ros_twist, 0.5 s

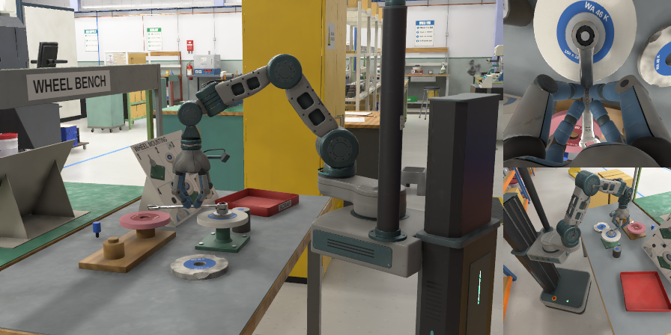R 518 271 129, 0 1 -100, 4 100 1, 18, tips 0 -19 153, 18 0 153, 0 18 154, -18 0 154. Base. Camera -748 1356 550, 68 -71 -19, -73 -69 -1

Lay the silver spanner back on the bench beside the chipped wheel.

twist: {linear: {x: 0.009, y: -0.011, z: 0.002}, angular: {x: 0.00, y: 0.00, z: -0.17}}
gripper: {position: 0.003}
thumb: {thumb_x: 0.000, thumb_y: 0.000, thumb_z: 0.000}
index: {index_x: 0.000, index_y: 0.000, index_z: 0.000}
middle: {middle_x: 0.000, middle_y: 0.000, middle_z: 0.000}
ring: {ring_x: 0.000, ring_y: 0.000, ring_z: 0.000}
cmd_vel: {linear: {x: 0.000, y: 0.000}, angular: {z: 0.000}}
